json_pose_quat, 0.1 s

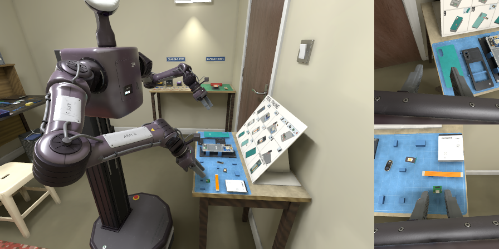R 468 -107 51, 59 16 -79, 26 -97 0, 28. L 433 377 166, 63 -9 -77, -14 -99 0, 50. Base. Camera 559 -687 535, -23 88 -42, 97 24 -2
{"right": {"position": [0.468, -0.107, 0.051], "rotation": [0.043, -0.937, -0.124, -0.323], "gripper": 0.028}, "left": {"position": [0.433, 0.377, 0.166], "rotation": [0.022, 0.938, -0.066, 0.339], "gripper": 0.050}, "base": [0.000, 0.000, 0.000]}

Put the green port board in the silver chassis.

{"right": {"position": [0.468, -0.108, 0.051], "rotation": [0.041, -0.938, -0.121, -0.322]}, "left": {"position": [0.432, 0.376, 0.167]}}
